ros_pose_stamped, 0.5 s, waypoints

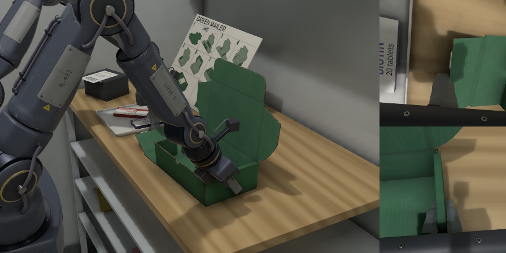R 548 -216 826, 59 4 -80, 8 -100 0, 9. L 512 153 832, 2 -17 -98, 8 -98 17, 0. Base. Camera 17 -1002 1411, 42 80 -42, 89 -46 0
right_pose: {position: {x: 0.5480, y: -0.2161, z: 0.8260}, orientation: {x: -0.949, y: -0.038, z: -0.312, w: 0.011}}
right_gripper: {position: 0.0092}
left_pose: {position: {x: 0.5124, y: 0.1530, z: 0.8322}, orientation: {x: 0.995, y: 0.040, z: 0.005, w: 0.087}}
left_gripper: {position: 0.0000}
base: {forward: 0.0000, left: 0.0000, turn_left: 0.000}

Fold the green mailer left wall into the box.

right_pose: {position: {x: 0.5471, y: -0.2147, z: 0.8195}, orientation: {x: -0.950, y: -0.035, z: -0.310, w: 0.010}}
right_gripper: {position: 0.0072}
left_pose: {position: {x: 0.5174, y: 0.0977, z: 0.8670}, orientation: {x: 0.986, y: 0.038, z: 0.008, w: 0.161}}
left_gripper: {position: 0.0140}
